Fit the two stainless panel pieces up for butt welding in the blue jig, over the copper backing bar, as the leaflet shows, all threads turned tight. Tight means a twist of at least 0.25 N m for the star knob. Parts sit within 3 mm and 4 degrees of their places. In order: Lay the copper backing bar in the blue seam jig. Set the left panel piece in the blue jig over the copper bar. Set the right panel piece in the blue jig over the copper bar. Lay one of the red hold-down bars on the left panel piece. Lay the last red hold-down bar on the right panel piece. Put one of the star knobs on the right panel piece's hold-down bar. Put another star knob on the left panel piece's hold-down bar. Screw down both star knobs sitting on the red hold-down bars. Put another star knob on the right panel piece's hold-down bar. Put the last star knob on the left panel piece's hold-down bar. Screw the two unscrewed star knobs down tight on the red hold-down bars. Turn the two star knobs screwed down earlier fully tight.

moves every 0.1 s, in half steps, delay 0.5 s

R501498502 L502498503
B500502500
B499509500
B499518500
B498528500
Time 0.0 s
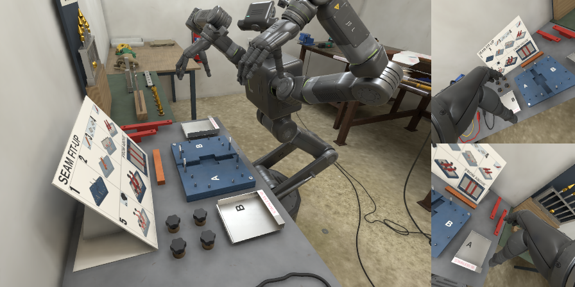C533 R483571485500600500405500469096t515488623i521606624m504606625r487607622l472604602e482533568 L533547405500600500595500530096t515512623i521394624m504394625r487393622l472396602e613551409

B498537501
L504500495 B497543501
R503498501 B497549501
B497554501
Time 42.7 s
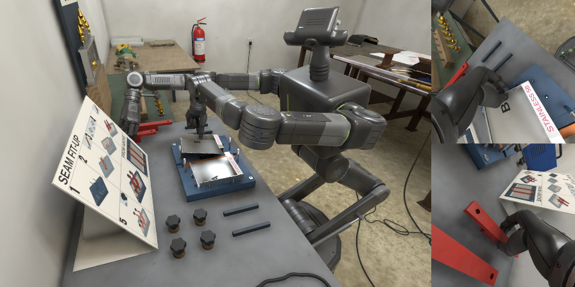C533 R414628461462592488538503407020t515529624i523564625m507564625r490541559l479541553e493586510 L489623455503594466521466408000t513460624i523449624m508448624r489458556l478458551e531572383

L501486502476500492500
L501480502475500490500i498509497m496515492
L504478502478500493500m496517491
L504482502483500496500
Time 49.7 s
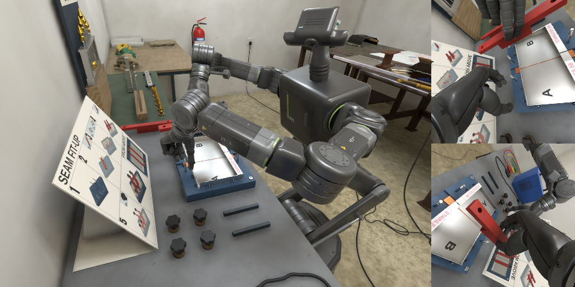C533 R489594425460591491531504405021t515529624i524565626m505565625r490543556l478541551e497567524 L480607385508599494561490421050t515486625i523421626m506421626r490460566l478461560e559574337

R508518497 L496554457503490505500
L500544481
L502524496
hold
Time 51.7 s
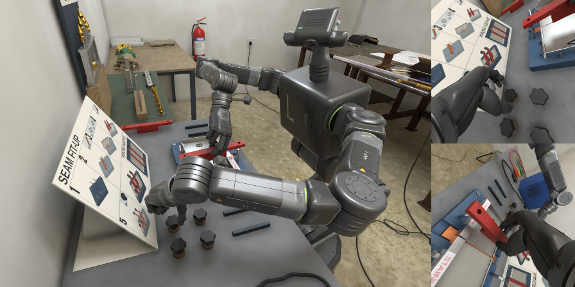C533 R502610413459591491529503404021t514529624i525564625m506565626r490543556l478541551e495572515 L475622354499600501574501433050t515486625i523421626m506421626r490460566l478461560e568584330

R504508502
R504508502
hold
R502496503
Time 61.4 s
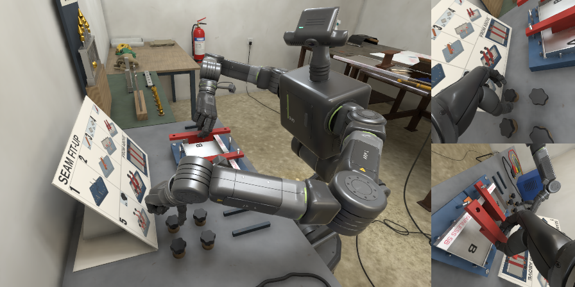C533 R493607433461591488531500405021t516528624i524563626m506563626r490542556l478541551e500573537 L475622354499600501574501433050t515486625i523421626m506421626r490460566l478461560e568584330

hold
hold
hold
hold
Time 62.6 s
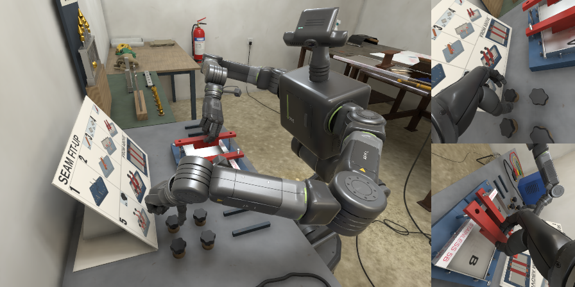C533 R496610431461591488531500405021t515527625i524563626m506563626r490543556l478541551e500574536 L475622354499600501574501433050t515486625i523421626m506421626r490460566l478461560e568584330

R503498501 L503522501t500498500i500502500m500502500
R504500502 L503512501t500491499i500505499m500504499r500500499l501500499
R504504502 Lt500498500i500504500m500503500r501500500l501500500
R502508503 Lt500496500i500506500m500505500
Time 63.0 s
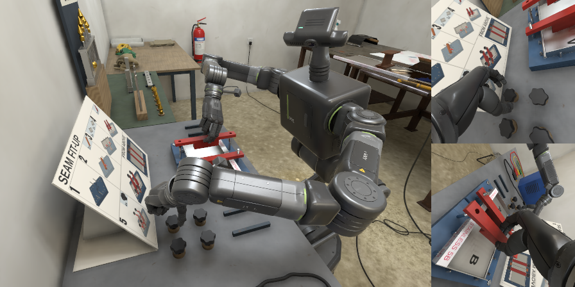C533 R496611432461591489531502405021t515527625i524563626m506563626r490543556l478541551e500574536 L475625355499600501574501433049t515485625i523421626m506422626r490460566l478461560e568585330

R503508501 L502496503t500501500i500504500m500505500r500500501
R503504501 Lt500492498i500503499m500502499r499500500l500500499
Lt501482496i499506498m500505498r499500497l500500498
Lt502474493i499509498m500508497r500500497l501500497
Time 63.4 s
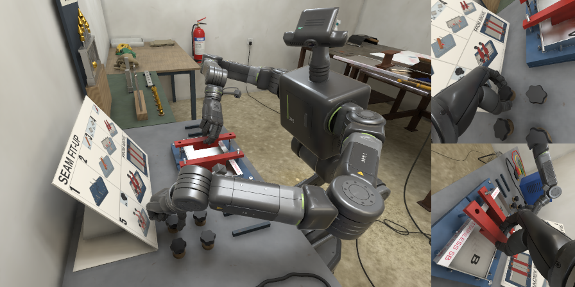C533 R496612431460591489531502405021t515527625i524563626m506563626r490543556l478541551e499574536 L475628354500600500574500433035t515478624i523428625m506428625r490460566l479461559e568587330

Lt502477493i499511497m500510496r500500497
Lt502477494i499513497m500511497r500500497l501499497
R504496502498500501500 Lt502479495
R504502502 Lt502483496i499510498m500509498r500500497l500500498
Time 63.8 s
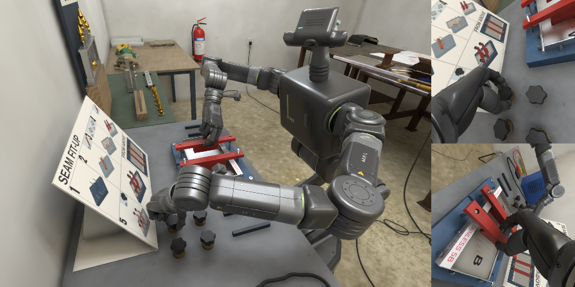C533 R495615431461591489531502405021t515527625i524563626m506563626r490543556l478541551e499576536 L475628355500600500574500433031t515477624i524430625m506430625r490460565l479461559e568587330

R504506502 Lt502487497i499507498m500506498r500500497l500500498
R504506502 Lt502488497i499506498m500504498l500500498
R504504502 Lt501490498i499505499r500499497l500499498
R503502501 Lm500503499l500499498
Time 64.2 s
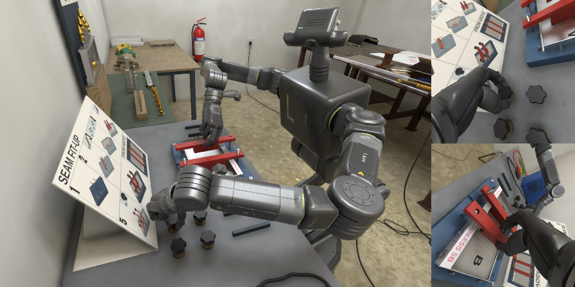C533 R495615431460591489531502405021t515527625i524563626m506563626r490543556l478541551e499576536 L475628354500600500574500433030t515476624i524431625m506431625r490460561l479460555e568587330

R503498501 Lt501488498i499506499m500504499
Lr500499499l500499499
hold
Lr500499499
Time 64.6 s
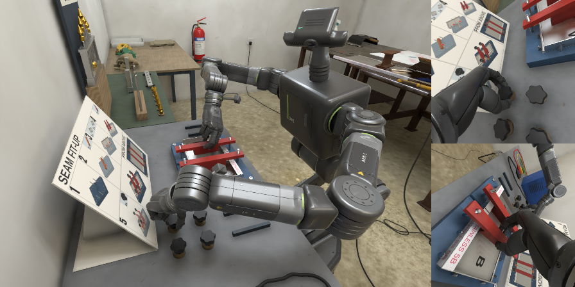C533 R496618431460591489531502405021t515527625i524563626m506563626r490543556l478541551e499577536 L475628354500600500574500433031t515476624i524430625m506431625r490460558l479460553e568587330

Rt501529489i498485494m499487494 L502492503500498500500
R504496502t501531487i498484493m499485493 L504474507
R502504503497500499500t501524491i498488495m499489495 L510452515500496500500t502489498r499499499
R502504503498500497500t500508498i499496499m500496499 L522436541500492500500
Rt500499500i499501500m500501500 L534436566500486500500t501490498e520466490
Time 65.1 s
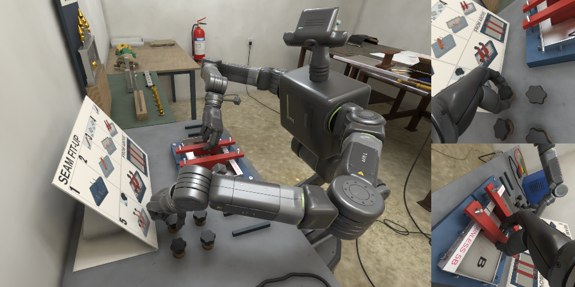C533 R496618431460591489531502405021t515527625i524563626m506563626r490543556l478541551e499578536 L475628354500600500574500433031t515476625i524430625m506431625r490458557l478459551e568587330

Rt500499500i500501500m500501500 L544448586500482500500t501489498r500499500e526466488
Rt500498500i500502500m500502500 L549466594502482499500t501488497
Rt500498500i500502500m500502499 L552478602502482499500t501486497i499507499m499505499
R501494502t500497500i500503500m500503499 L550482599502482499500i499508498
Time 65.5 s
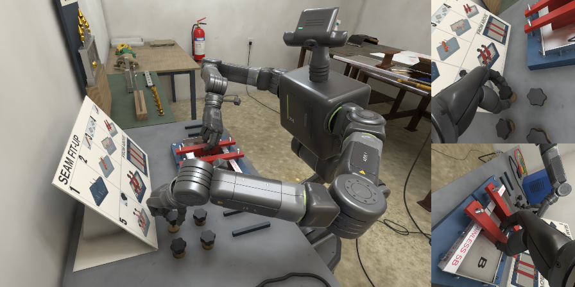C533 R496619431461591487531500405021t515527624i524563625m506563626r490543556l478541551e499579537 L476622357500600500576500434031t516476625i524430625m506431625r490458556l478459551e569583329

R502470506502500499500t500493500i500509500m500509500r500499502l501498502 L550484599502484499500m500506498
R504446517502500496500t500491500i500511500m500511500r500498506l500498505 L551484600502484499500e485474510
R509440547504500488500t500494500r500498504l500499504e518472536 L554486601502482499500m500505498e477470515
R515446578506500480500r500497504l500499506e533480562 L553484604502482499500e465470523
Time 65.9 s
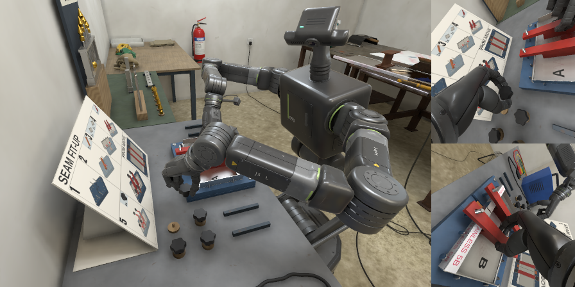C533 R496619431462591488531500405026t515525624i524565626m506565626r490543556l478541551e500579537 L485613375500600500583500444031t516476625i524430626m506431625r490457556l478459551e574577327

R520452597506500477500r500499505e540490572 L551484600502482499500e459470532
R520456601508500476500l501500504e543498570 L550484603502482499500
R520458601510500475500r500501503e544500564 L551486600502484499500
R518458598510500475500r500500502e544498557 L551486600502484499500
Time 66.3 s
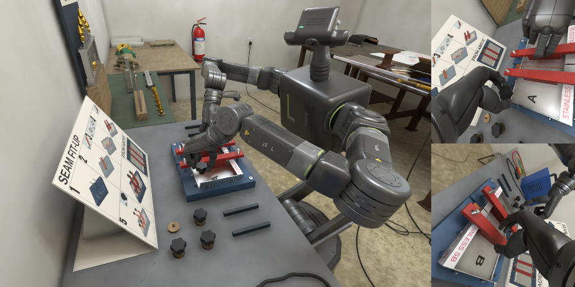C533 R496612434464593489531501405043t515517625i524575626m506575626r490541559l479540554e501575540 L496610396500600501589500455030t516476625i524430625m506431625r490457556l478459551e571572329

R518462593508500476500 L549486594502484499500
R516464583507500478500 L545488583501484502500
R514474565505500482500 L533502558500490500500
R511480546506498487500 L520514535502494499500
